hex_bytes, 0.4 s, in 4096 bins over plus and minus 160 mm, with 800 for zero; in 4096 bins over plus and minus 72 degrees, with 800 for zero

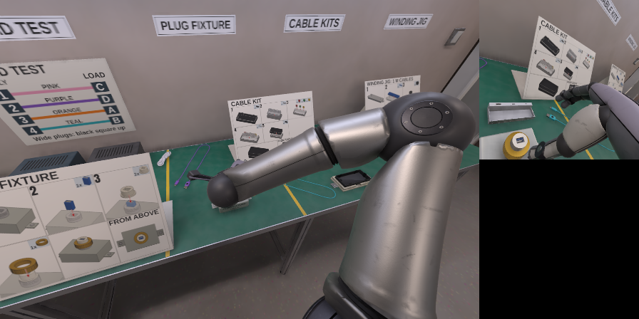R -19 395 388, -17 89 42, 52 -29 81, 70, tips 12 -2 104, 20 81 105, 5 80 105, -8 34 55. Base. Camera 1358, 0 64 77, 100 0 0

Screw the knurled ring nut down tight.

done
